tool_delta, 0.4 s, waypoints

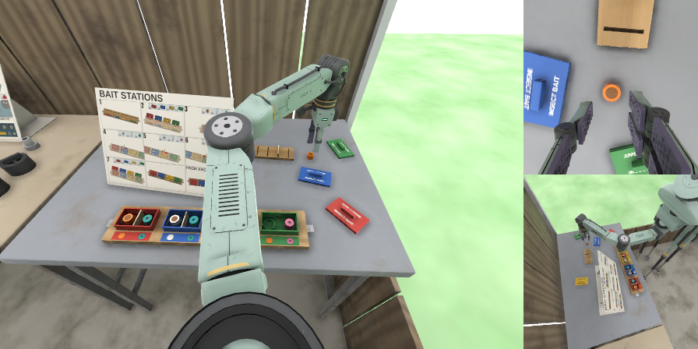R 191 452 595, 0 100 0, 3 0 100, 40. Base. Camera 523, 0 72 70, 100 0 0

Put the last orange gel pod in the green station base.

R501501537 B500500500
